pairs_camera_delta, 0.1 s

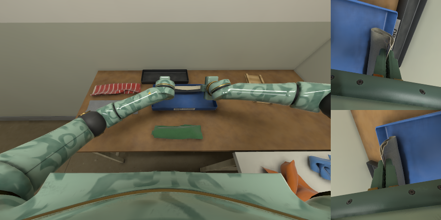R 224 -134 637, 1 -27 96, 1 96 27, 3. L -3 -134 638, 0 -27 96, 1 -96 -27, 4. Base. Head 0 58. Camera 546, 0 -53 -85

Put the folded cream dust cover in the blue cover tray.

R: position x=+0 y=+13 z=+1 rotation rx=-0.3 ry=+0.0 rz=+0.0 grip=-3 | L: position x=+0 y=+12 z=+1 rotation rx=-0.1 ry=-0.1 rz=+0.0 grip=-1 | base forward=+0 left=+0 turn_left=+0.0 | head pan=+0.1 tilt=+0.0
